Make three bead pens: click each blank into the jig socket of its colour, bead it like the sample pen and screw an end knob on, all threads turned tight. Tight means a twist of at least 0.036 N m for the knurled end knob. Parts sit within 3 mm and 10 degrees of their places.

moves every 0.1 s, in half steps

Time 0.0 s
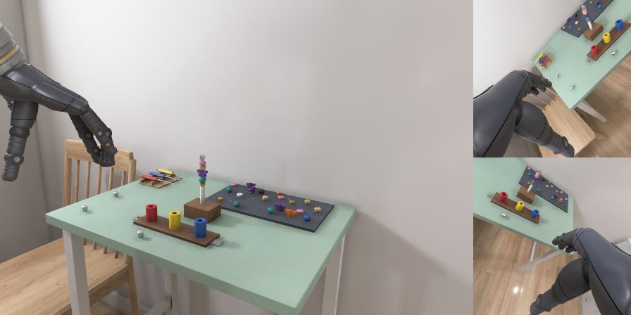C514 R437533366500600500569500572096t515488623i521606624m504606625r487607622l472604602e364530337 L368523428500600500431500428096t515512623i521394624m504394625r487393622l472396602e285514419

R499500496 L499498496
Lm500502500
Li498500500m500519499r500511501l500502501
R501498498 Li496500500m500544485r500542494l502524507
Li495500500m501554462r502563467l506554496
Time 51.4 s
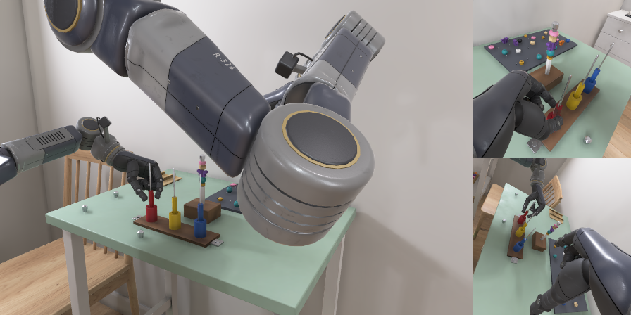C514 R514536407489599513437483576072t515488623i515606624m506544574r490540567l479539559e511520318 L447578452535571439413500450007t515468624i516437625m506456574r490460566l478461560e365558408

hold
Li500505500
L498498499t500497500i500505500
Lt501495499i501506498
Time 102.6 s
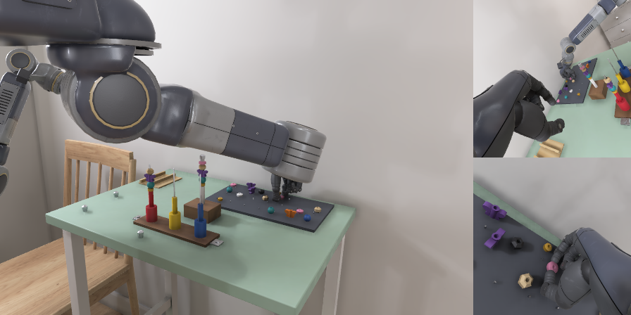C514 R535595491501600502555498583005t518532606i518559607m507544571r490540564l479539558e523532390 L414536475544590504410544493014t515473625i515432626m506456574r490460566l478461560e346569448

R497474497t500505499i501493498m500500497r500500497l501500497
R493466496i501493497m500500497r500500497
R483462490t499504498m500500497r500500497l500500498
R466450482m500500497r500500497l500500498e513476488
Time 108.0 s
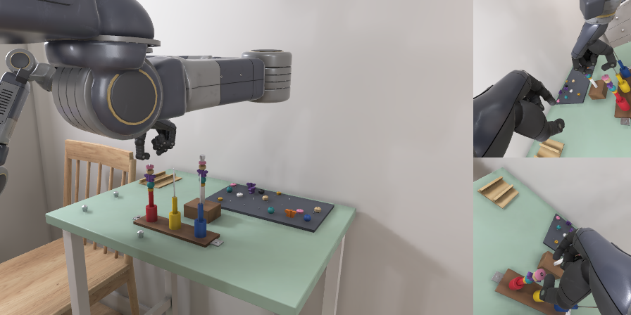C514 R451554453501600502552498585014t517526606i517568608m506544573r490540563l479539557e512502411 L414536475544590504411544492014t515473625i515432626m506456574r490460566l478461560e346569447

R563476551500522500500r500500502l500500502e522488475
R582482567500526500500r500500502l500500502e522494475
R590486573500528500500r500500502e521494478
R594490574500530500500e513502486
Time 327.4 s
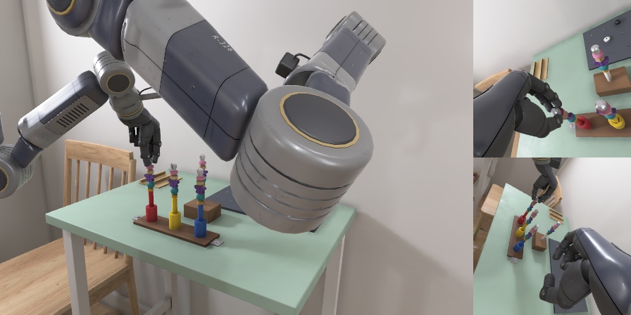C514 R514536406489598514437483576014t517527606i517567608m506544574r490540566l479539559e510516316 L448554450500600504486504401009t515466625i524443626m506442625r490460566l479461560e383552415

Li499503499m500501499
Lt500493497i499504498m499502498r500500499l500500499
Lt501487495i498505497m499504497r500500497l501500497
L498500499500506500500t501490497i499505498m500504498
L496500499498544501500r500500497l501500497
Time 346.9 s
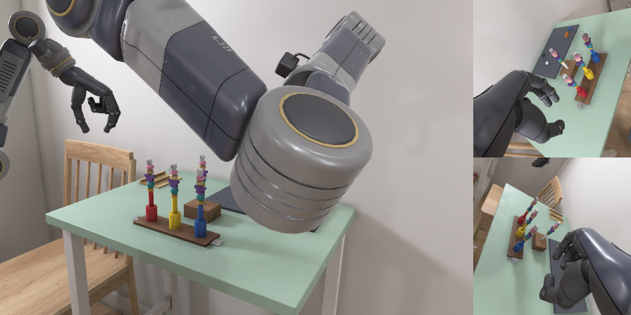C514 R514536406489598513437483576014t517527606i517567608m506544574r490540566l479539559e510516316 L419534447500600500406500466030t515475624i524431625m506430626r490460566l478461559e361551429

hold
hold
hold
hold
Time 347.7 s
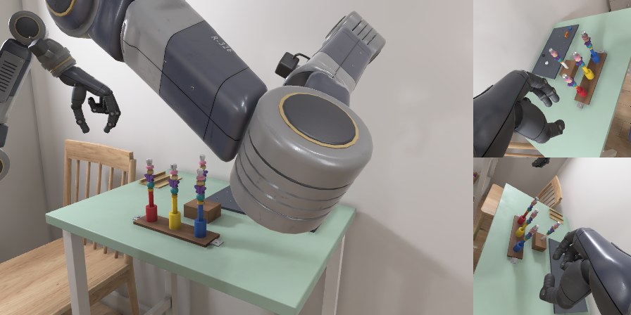C514 R514536406489598514437483576014t517527606i517567608m506544574r490540566l479539559e510516316 L419534447500600500406500466030t515475624i524431625m506430626r490460566l478461559e361551429

done
